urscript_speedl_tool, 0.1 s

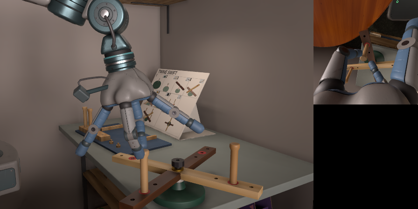R -35 189 580, 21 98 -1, 7 0 100, 31, tips 0 -26 157, 124 0 139, 0 25 157, -123 0 139. Camera 353, 0 17 98, 100 1 0

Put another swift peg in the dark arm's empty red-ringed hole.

speedl(in_tool([0.032, 0.162, -0.160, -0.12, -0.05, -0.46]), a=5)
rq_move(198)
set_thumb([0.000, 0.000, 0.000])
set_index([0.000, 0.000, 0.000])
set_middle([0.000, 0.000, 0.000])
set_ring([0.000, 0.000, 0.000])
